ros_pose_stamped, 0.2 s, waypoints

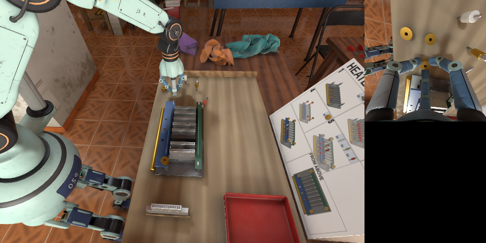R 402 337 62, 0 -1 -100, 95 -30 0, 18, tips 0 -17 146, 15 8 146, -15 9 146. Base. Camera 488 -250 566, -6 63 -77, 100 5 -3
pose: {position: {x: 0.4024, y: 0.3370, z: 0.0615}, orientation: {x: 0.808, y: 0.590, z: -0.002, w: 0.003}}
gripper: {position: 0.0182}
thumb: {thumb_x: 0.0000, thumb_y: -0.0167, thumb_z: 0.1465}
index: {index_x: 0.0149, index_y: 0.0081, index_z: 0.1456}
middle: {middle_x: -0.0154, middle_y: 0.0088, middle_z: 0.1465}
base: {forward: 0.0000, left: 0.0000, turn_left: 0.000}

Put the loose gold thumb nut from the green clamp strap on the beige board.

pose: {position: {x: 0.4023, y: 0.3372, z: 0.0395}, orientation: {x: 0.814, y: 0.580, z: 0.002, w: 0.002}}
gripper: {position: 0.0038}
thumb: {thumb_x: 0.0000, thumb_y: -0.0063, thumb_z: 0.1420}
index: {index_x: 0.0023, index_y: 0.0020, index_z: 0.1390}
middle: {middle_x: -0.0024, middle_y: -0.0012, middle_z: 0.1384}
base: {forward: 0.0000, left: 0.0001, turn_left: 0.000}
